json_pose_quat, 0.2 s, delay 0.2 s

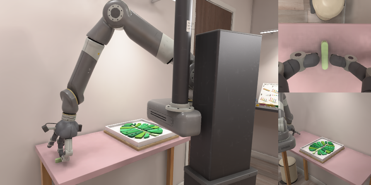R 313 507 867, 1 18 -98, 97 22 5, 17, tips 0 -22 158, 30 122 160, 0 19 160, -30 125 157. Base. Camera -535 515 1259, 91 -41 -12, -41 -91 1
{"arm": {"position": [0.313, 0.507, 0.867], "rotation": [0.050, -0.621, -0.779, -0.073], "gripper": 0.017, "thumb": [0.000, -0.022, 0.158], "index": [0.030, 0.122, 0.160], "middle": [0.000, 0.019, 0.160], "ring": [-0.030, 0.125, 0.157]}, "base": [0.000, 0.000, 0.000]}

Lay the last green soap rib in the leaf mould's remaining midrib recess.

{"arm": {"gripper": 0.003, "thumb": [0.000, -0.015, 0.158], "index": [0.030, 0.125, 0.157], "middle": [0.000, 0.010, 0.160]}}
